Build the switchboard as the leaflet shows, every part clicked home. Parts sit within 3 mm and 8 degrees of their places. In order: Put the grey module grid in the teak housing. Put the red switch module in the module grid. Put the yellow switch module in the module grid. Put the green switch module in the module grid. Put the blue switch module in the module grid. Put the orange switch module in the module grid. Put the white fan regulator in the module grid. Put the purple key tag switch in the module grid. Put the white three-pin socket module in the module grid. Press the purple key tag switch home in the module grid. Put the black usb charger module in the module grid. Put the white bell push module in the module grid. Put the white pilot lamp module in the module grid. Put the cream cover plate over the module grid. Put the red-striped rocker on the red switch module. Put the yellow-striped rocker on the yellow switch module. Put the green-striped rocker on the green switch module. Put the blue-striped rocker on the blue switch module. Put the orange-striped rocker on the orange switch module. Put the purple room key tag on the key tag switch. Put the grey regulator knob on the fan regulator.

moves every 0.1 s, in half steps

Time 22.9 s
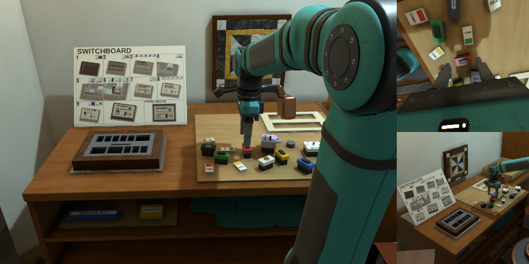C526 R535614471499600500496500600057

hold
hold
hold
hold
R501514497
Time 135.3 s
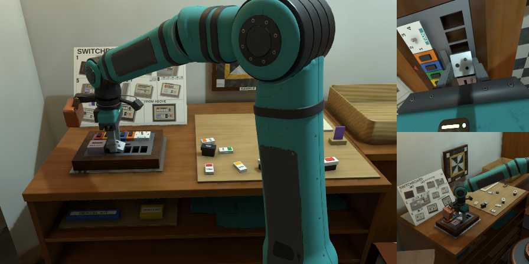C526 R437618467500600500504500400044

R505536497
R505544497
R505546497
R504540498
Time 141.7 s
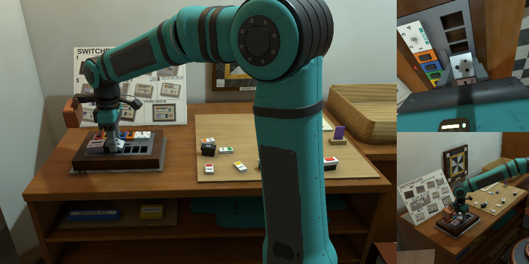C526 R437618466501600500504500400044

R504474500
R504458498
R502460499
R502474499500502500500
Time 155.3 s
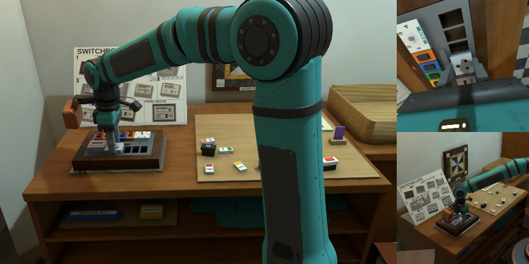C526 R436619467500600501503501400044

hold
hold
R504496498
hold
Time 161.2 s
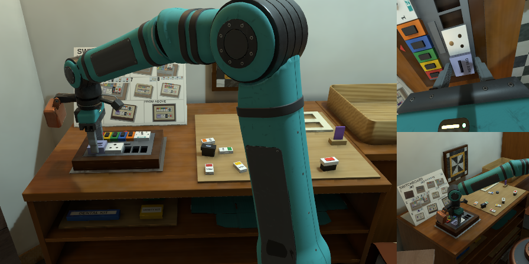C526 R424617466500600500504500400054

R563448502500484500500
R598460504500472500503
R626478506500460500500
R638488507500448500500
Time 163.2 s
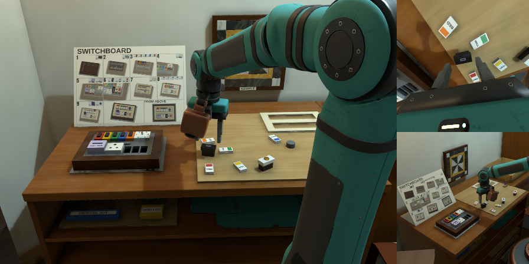C526 R507615471500600500597500477057

hold
hold
hold
R502514499
R503528501
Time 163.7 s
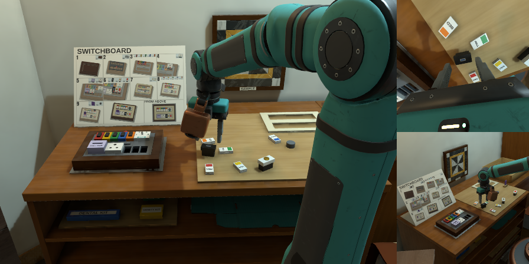C526 R507616472500600500597500477057

R503538501
R500532500500502500500
R501520497
hold
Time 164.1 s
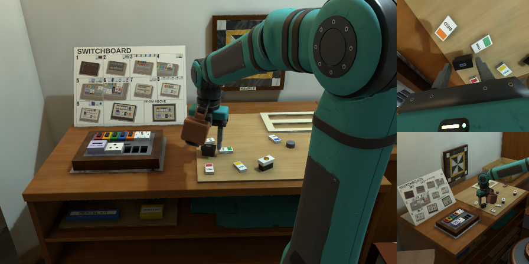C526 R507622472500600500597500477057

hold
R499498498500500500460
R499498498500500500460
R499498498500500500460
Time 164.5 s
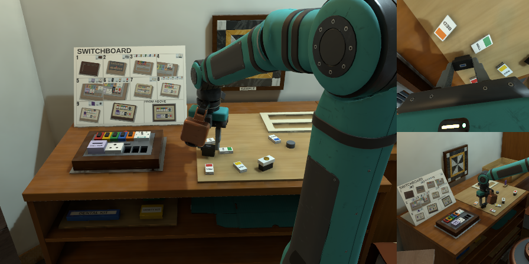C526 R507622472500600500597500477044

R502498499500500500490
R502498499500500500490
R502498499500500500490
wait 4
R499472498
R492444498500506500500
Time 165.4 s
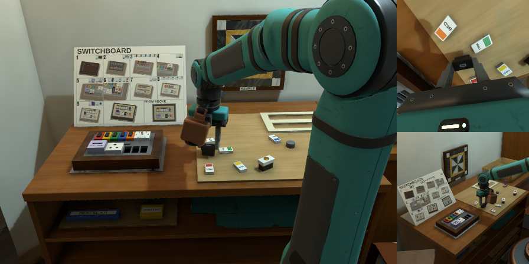C526 R507620472500600500597500477044

R460420494501520502500
R427418492500538500500
R395436491500558500500
R381456490500574500500
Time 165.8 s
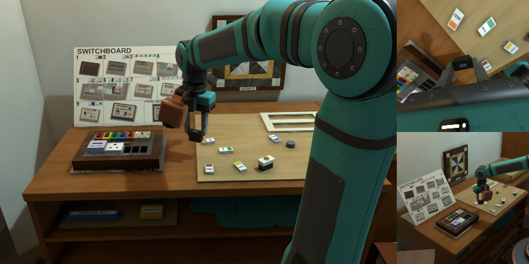C526 R495608471501600500589499455044

R378476489501584502500
R381486487501590502500
R384492488501592502500
R384496488501592502500
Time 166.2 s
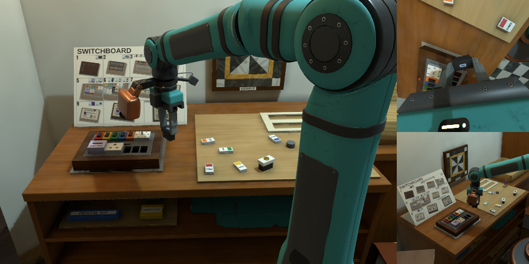C526 R475606469501600500555499416044

R378498489501586502500
R371502488499580503500
R375506488499564503500
R390512489501548502500
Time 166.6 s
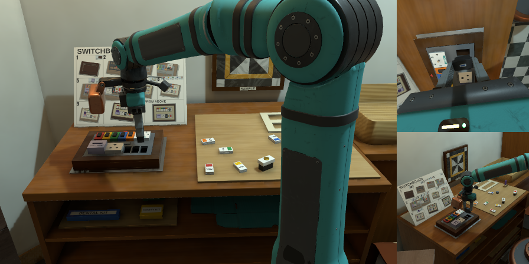C526 R454606467501600500513499401044

R423520492501528502500
R454524495501516502500
R482520496
hold
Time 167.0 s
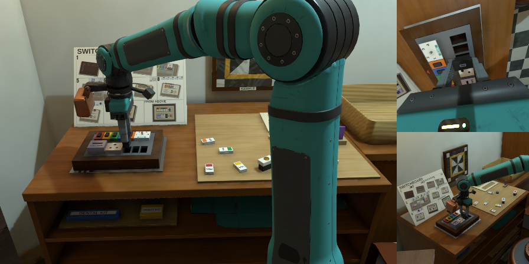C526 R446610467500600500503500400044

hold
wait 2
R500504500
R500508500
R500514500
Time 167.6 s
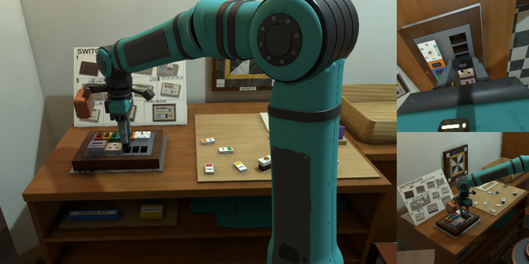C526 R445611467500600500504500400044

R500514500
R501514497
R501514497
R501510497
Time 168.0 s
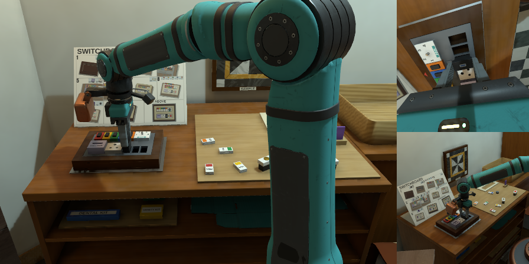C526 R445614467500600500504500400044

hold
hold
hold
R502506499
R502514499
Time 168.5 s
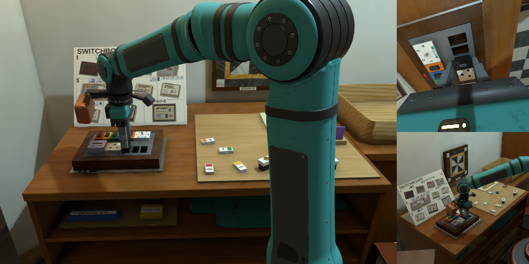C526 R445615467500600500504500400044

R502522499
R501526497
R501528497
R501528497
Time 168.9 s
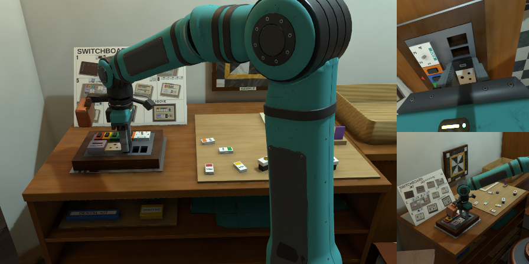C526 R445618467500600500504500400044

hold
hold
R501510497
R501502497
R501500497
hold
hold
R501496497
R501492497
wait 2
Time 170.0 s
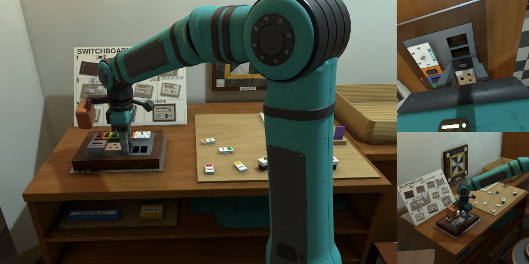C526 R445619467500600500504500400044

R501492497501500502510
hold
hold
hold
hold
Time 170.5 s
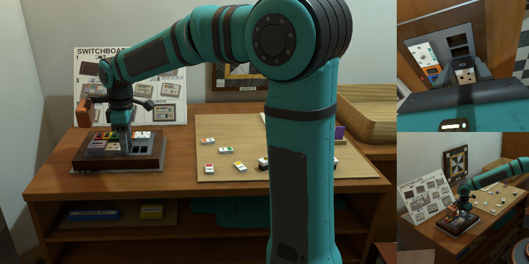C526 R445618467500600500504500400054

R502498499
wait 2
R514478497500502500500
R531462494500504500500
R565456490500510500500
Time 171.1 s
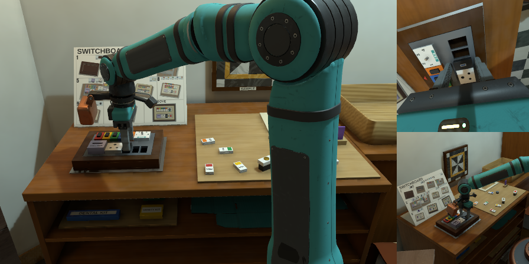C526 R448615467500600500502500400054

R598466483500516500503
R621480480500522500500
R632490478500528500500
R632496478500532500500
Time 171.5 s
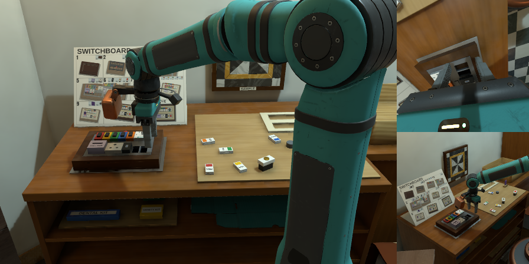C526 R467612464499600500489500401057

R633498480499538498500
R634498479499544498500
R634498479501548497500
R636498478501552497500
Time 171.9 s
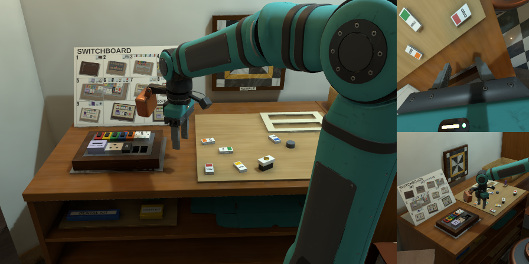C526 R489612461499600500465500406057

R634498479501554497500
R634498479499554498500
R634498479500550500500
R634498479502546499500
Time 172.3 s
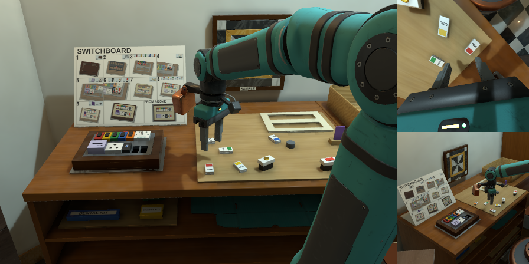C526 R512612458499600500438499421057

R634498479501542497500
R634498479501536497500
R632500478501530497500
R624504481501524497500
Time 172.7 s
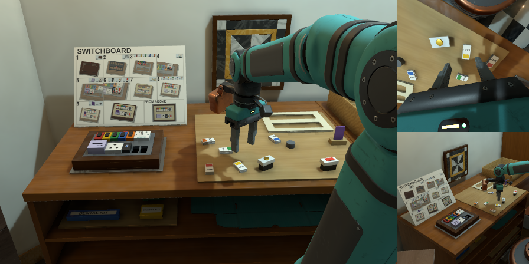C526 R534612455499600500423499436057

R609508482501520497500
R582516487
R557518492499508498500
R529516495
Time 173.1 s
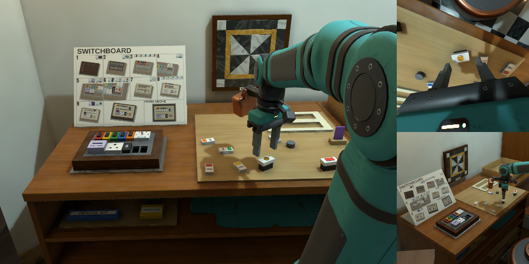C526 R547615453499600500418499442057

hold
R504502498
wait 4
R499498498
hold
hold
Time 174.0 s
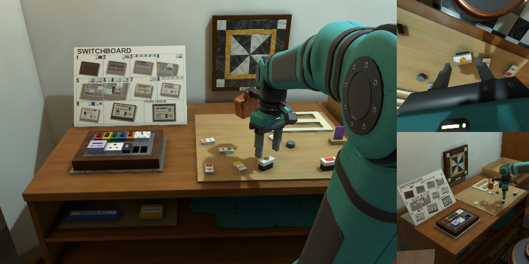C526 R548615453500600500418500442057

R499514498500504500500
R499528498500508500500
R499536498500508500500
R499532498
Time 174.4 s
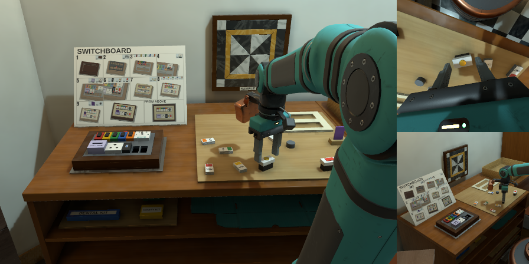C526 R548620453500600500416500445057

R501520497
hold
hold
R500498500502500499460
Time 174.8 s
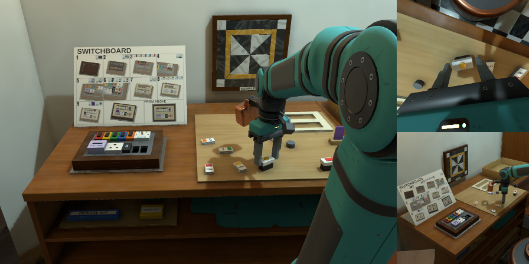C526 R548622452500600500416500446057

R500498500502500499460
R499498498500500500460
R499498498500500500490
R499498498500500500490
R500498500500500500490
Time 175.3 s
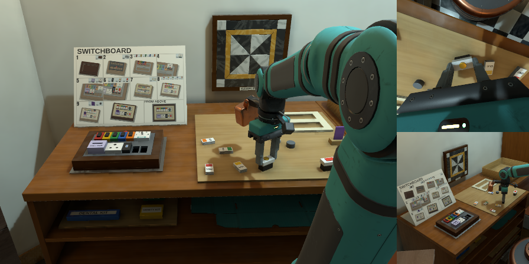C526 R548622453500600500416500446044

hold
hold
hold
hold
R496474497
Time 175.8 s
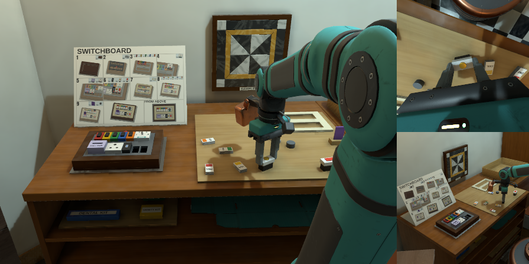C526 R548622453500600500416500446044

R487450500500496500500
R456430503500490500500
R423430510500484500500
R394442514500476500500
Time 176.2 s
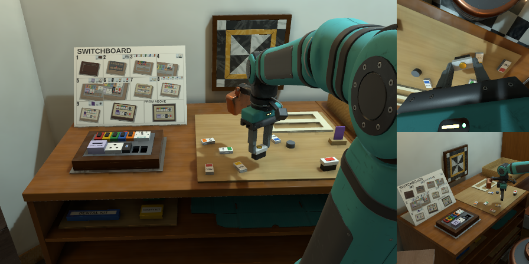C526 R540612454501600500419500441044

R377456517500470500500
R369470519501464502500
R366480518499458503500
R366488518499452503500
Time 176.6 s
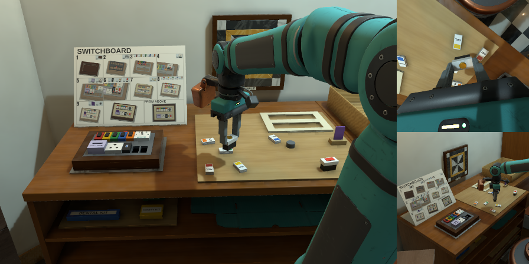C526 R519606457501600500434501425044

R365492519499448503500
R365496519499444503500
R365496519499444503500
R365498519498444501500
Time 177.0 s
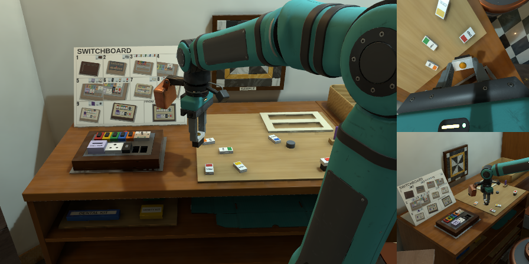C526 R496606460501600500461500408044

R365498519501446502500
R365500519501450502500
R366500518501456502500
R366500518498464501500
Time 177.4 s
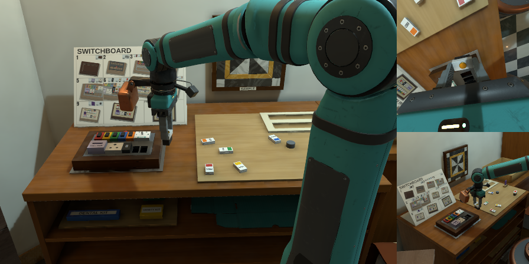C526 R474606463501600501488501401044

R369502519498470501500
R382508517499476503500
R400514513501482502500
R432520509501488502500
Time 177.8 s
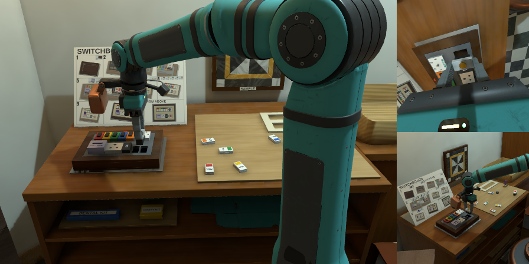C526 R454607466501600500502500400044

R462524505
R485518501
hold
hold
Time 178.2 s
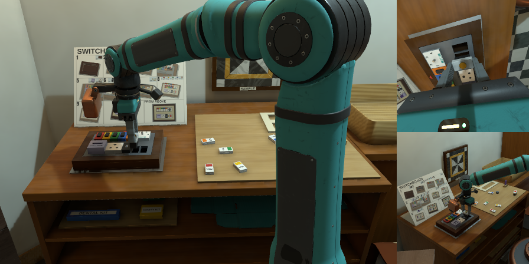C526 R451610467500600500503500400044

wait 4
R504496498
hold
hold
R502504499
R502510499
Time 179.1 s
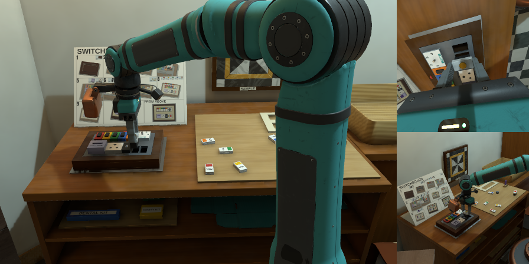C526 R451610467500600500503500400044

R504514498
R504514498
R504514498
R502514499
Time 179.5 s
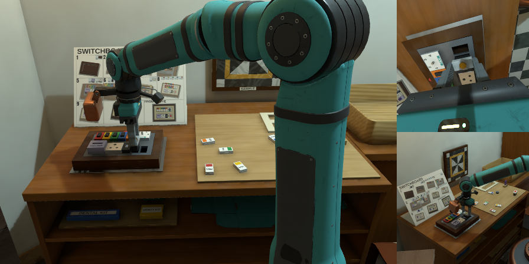C526 R452613467500600500503500400044

R502518499
R501520497
R501522497
R501524497
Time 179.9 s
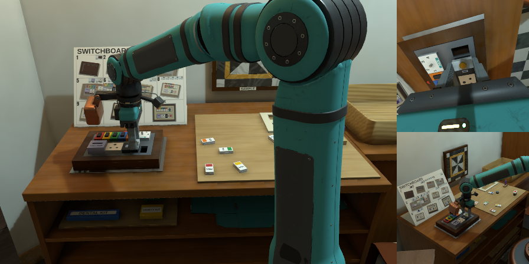C526 R451617467500600500503500400044

R502526499
R502526499
R502526499
R501516497
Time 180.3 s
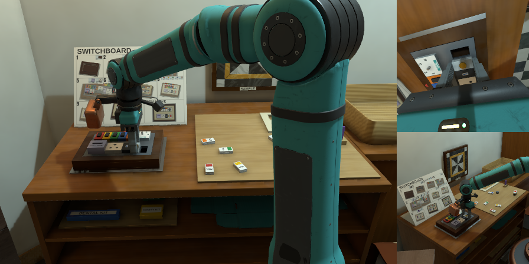C526 R451619467500600500503500400044

R501510497
R501502497
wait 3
R501496497
R501494497
R501492497
hold
hold
R501492497500500500510
hold
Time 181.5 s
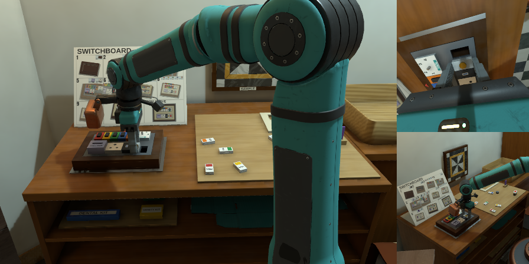C526 R451619467500600500503500400054

hold
hold
hold
hold
R516480496500502500500
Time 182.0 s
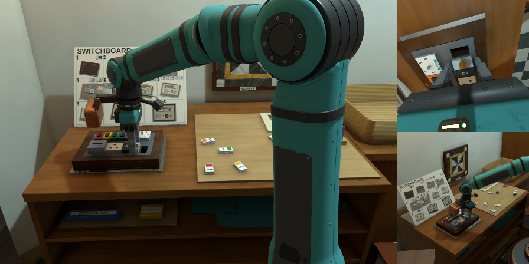C526 R451618467500600500503500400054

R534462495500504500500
R570456491501510502500
R604466487501516502503
R627482483500522500500
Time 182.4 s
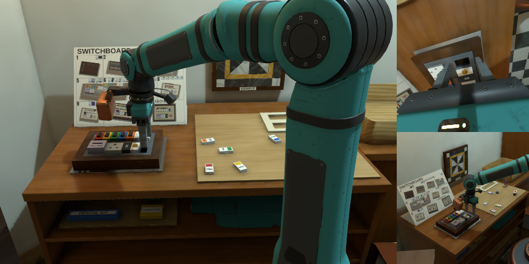C526 R463613466500600500497500400057

R635490481500526500500
R636496483499530498500
R638498482500534500500
R640498481499538498500
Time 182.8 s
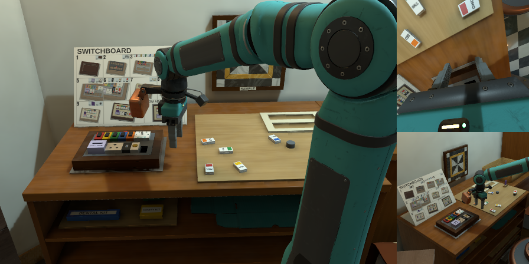C526 R486612463499600500480500402057

R640498481501542497500
R640498481501548497500
R639498484501552497500
R638498482500554500500
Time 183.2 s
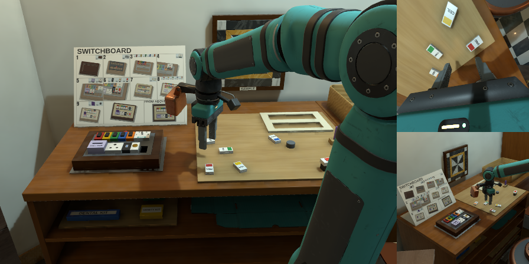C526 R509612461499600500454500411057

R639498484499556498500
R638498482501558497500
R639498484501558497500
R638498482501556497500
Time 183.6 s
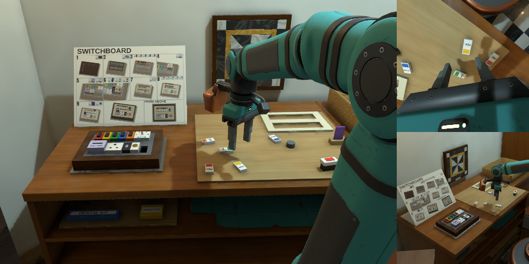C526 R532612458499600500427499431057

R640500481501554497500
R638498482501550497500
R639500484501546497500
R639498484499540498500
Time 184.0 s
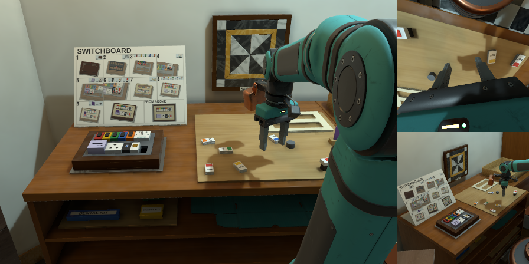C526 R555612456499600501411499455057

R639500484499536498500
R638498482498532496500
R638500482500528496500
R627504483500522496500
